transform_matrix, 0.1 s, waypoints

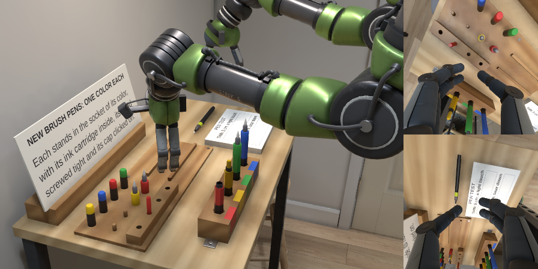R 525 -332 139, 0 1 -100, -97 -25 0, 30, tips 0 -24 145, 12 23 147, -12 23 146. L 518 58 107, -3 6 -100, 54 -84 -7, 24, tips 0 21 145, 12 -20 146, -12 -20 146. Base. Camera 193 777 585, 29 -83 -47, -94 -33 1
right matrix: 0.252 -0.968 -0.001 0.525 -0.968 -0.252 0.005 -0.332 -0.005 0.000 -1.000 0.139; gripper: 0.030; thumb: 0.000 -0.024 0.145; index: 0.012 0.023 0.147; middle: -0.012 0.023 0.146
left matrix: 0.843 0.538 -0.026 0.518 0.538 -0.840 0.064 0.058 0.013 -0.068 -0.998 0.107; gripper: 0.024; thumb: 0.000 0.021 0.145; index: 0.012 -0.020 0.146; middle: -0.012 -0.020 0.146
base: 0.000 0.000 0.000

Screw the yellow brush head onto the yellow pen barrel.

right matrix: 0.259 -0.966 0.009 0.525 -0.966 -0.259 -0.001 -0.333 0.003 -0.009 -1.000 0.139
left matrix: 0.851 0.525 -0.016 0.566 0.524 -0.848 0.079 0.072 0.028 -0.075 -0.997 0.089; middle: -0.012 -0.019 0.146
base: -0.001 0.000 0.000
